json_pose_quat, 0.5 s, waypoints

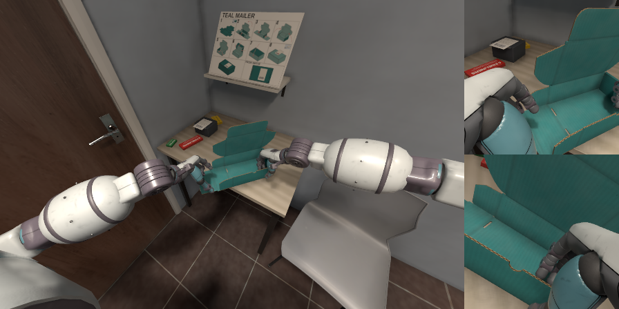R 725 23 838, -2 7 -100, 77 63 3, 38, tips 22 29 153, 30 87 154, 6 87 155. L 561 236 904, 24 -52 -82, -90 -43 1, 67, tips 21 1 154, 21 -118 154, 9 -54 93. Base. Head 18 44. Camera 205 25 1424, 69 22 -69, 30 -95 0
{"right": {"position": [0.725, 0.023, 0.838], "rotation": [0.024, -0.428, -0.903, -0.029], "gripper": 0.038, "thumb": [0.022, 0.029, 0.153], "index": [0.030, 0.087, 0.154], "middle": [0.006, 0.087, 0.155]}, "left": {"position": [0.561, 0.236, 0.904], "rotation": [0.165, 0.808, -0.506, 0.252], "gripper": 0.067, "thumb": [0.021, 0.001, 0.154], "index": [0.021, -0.118, 0.154], "middle": [0.009, -0.054, 0.093]}, "base": [0.000, 0.000, 0.000], "head": [0.306, 0.764]}

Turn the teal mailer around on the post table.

{"right": {"position": [0.711, 0.025, 0.927], "rotation": [0.023, -0.345, -0.938, 0.015], "gripper": 0.047, "thumb": [0.022, 0.025, 0.153], "index": [0.030, 0.092, 0.154], "middle": [0.006, 0.092, 0.155]}, "left": {"position": [0.561, 0.236, 0.905], "middle": [0.009, -0.054, 0.092]}, "base": [0.000, 0.000, -0.001], "head": [0.303, 0.767]}
